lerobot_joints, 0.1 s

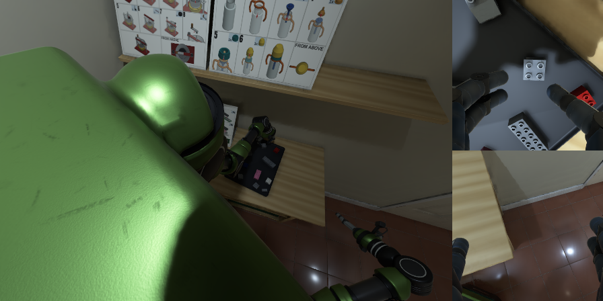R joints 12 6 98 49 -97 45, 598 -200 1054, 62 19 -76, 43 -89 13, 126, tips 0 -75 146, 12 74 147, -12 74 147. L joints 26 20 65 35 -61 116, 606 420 928, 3 4 -100, 89 -45 1, 42, tips 0 30 146, 12 -29 147, -12 -29 147. Torso joints 815. Base. Head 58 59. Camera 70 58 1805, 27 43 -86, 85 -53 0
{"right_j1.pos": 11.9, "right_j2.pos": 5.6, "right_j3.pos": 98.5, "right_j4.pos": 48.7, "right_j5.pos": -96.5, "right_j6.pos": 44.5, "right_grip.pos": 100, "right_thumb_x.pos": 0.0, "right_thumb_y.pos": -74.9, "right_thumb_z.pos": 145.6, "right_index_x.pos": 11.5, "right_index_y.pos": 73.7, "right_index_z.pos": 146.7, "right_middle_x.pos": -11.5, "right_middle_y.pos": 73.7, "right_middle_z.pos": 146.7, "left_j1.pos": 26.0, "left_j2.pos": 20.5, "left_j3.pos": 64.5, "left_j4.pos": 34.6, "left_j5.pos": -60.5, "left_j6.pos": 115.5, "left_grip.pos": 33, "left_thumb_x.pos": 0.0, "left_thumb_y.pos": 29.9, "left_thumb_z.pos": 145.5, "left_index_x.pos": 11.5, "left_index_y.pos": -28.9, "left_index_z.pos": 146.5, "left_middle_x.pos": -11.5, "left_middle_y.pos": -29.1, "left_middle_z.pos": 146.8, "t1.pos": 815.5, "forward.pos": 0.0, "left.pos": 0.0, "turn_left.pos": 0.0, "pan.pos": 58.3, "tilt.pos": 59.2}

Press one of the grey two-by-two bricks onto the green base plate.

{"right_j1.pos": 12.0, "right_j2.pos": 5.5, "right_j3.pos": 98.6, "right_j4.pos": 48.7, "right_j5.pos": -96.6, "right_j6.pos": 44.5, "right_grip.pos": 100, "right_thumb_x.pos": 0.0, "right_thumb_y.pos": -74.8, "right_thumb_z.pos": 145.6, "right_index_x.pos": 11.5, "right_index_y.pos": 73.6, "right_index_z.pos": 146.8, "right_middle_x.pos": -11.5, "right_middle_y.pos": 73.6, "right_middle_z.pos": 146.8, "left_j1.pos": 26.0, "left_j2.pos": 25.2, "left_j3.pos": 54.1, "left_j4.pos": 36.5, "left_j5.pos": -56.6, "left_j6.pos": 115.6, "left_grip.pos": 33, "left_thumb_x.pos": 0.0, "left_thumb_y.pos": 30.1, "left_thumb_z.pos": 145.5, "left_index_x.pos": 11.5, "left_index_y.pos": -29.4, "left_index_z.pos": 147.0, "left_middle_x.pos": -11.5, "left_middle_y.pos": -28.7, "left_middle_z.pos": 147.0, "t1.pos": 815.5, "forward.pos": 0.1, "left.pos": 0.0, "turn_left.pos": 0.0, "pan.pos": 58.2, "tilt.pos": 59.2}
